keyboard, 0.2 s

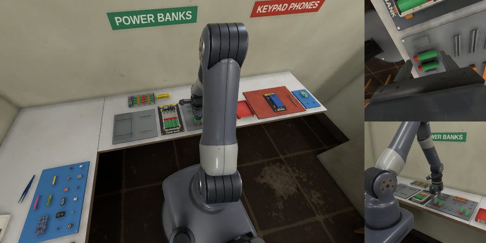R 81 697 489, 1 100 0, -20 0 98, 74. Base. Camera 1525, 0 83 56, 100 0 0

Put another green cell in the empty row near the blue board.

> f5 s1 q1
